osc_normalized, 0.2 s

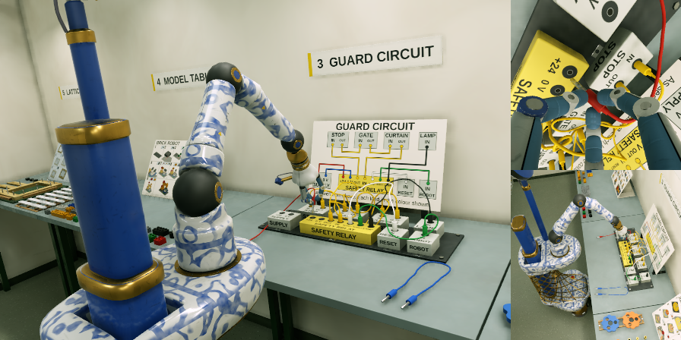R 635 66 855, 42 5 -90, 90 11 43, 14, tips 0 -19 145, 13 3 146, -12 3 146. Base. Camera -554 -710 1322, 74 63 -24, 63 -77 -12

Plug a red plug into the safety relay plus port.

[0.006, 0.010, -0.059, 0.000, 0.000, 0.000, 1.00, 0.000, 0.000, 0.000, 0.000, 0.000, 0.000, 0.000, 0.000, 0.000, 0.000, 0.000, 0.000]
